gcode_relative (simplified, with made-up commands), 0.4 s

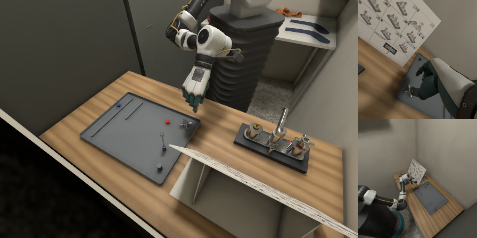R 425 -495 156, 0 0 -100, 65 -76 0, 22, tips 15 21 124, 15 72 126, 6 43 74, -10 40 66, -22 39 60. Base. Camera 809 -699 589, -62 20 -76, 35 93 -4

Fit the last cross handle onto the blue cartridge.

G91 G1 X-31.6 Y-33.9 Z-61.6 A0.1 B-0.2 C-5.5 S21.6
